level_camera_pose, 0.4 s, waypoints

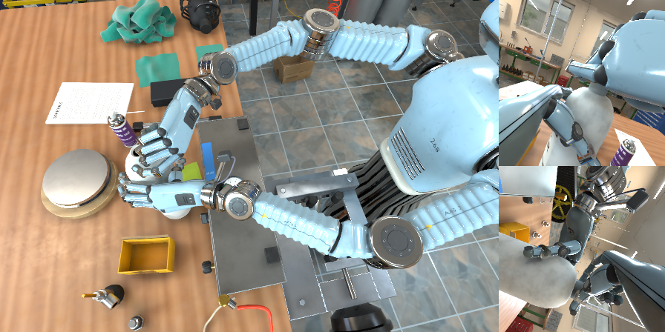R -216 476 267, -94 34 -5, 5 0 -100, 25, tips 17 54 128, 16 123 128, 7 70 82, -9 63 72, -20 60 62. L -218 564 268, -40 45 80, 91 10 40, 108, tips 16 -18 125, 25 -158 126, 6 -158 126, -12 -159 121, -28 -154 105. Camera 1630, 2 89 45, 100 -3 0
R446619317406534495505500400025t500500500i500500500m500500500r500500500l500500500 L446641317460545580591510540108t500500500i500500500m500500500r500500500l500500500

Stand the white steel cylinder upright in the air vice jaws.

R446619317406534495505500400017t499505499i500493500m500499500l501500500 Lt500495501i500508502m500507502r500507501l500507501
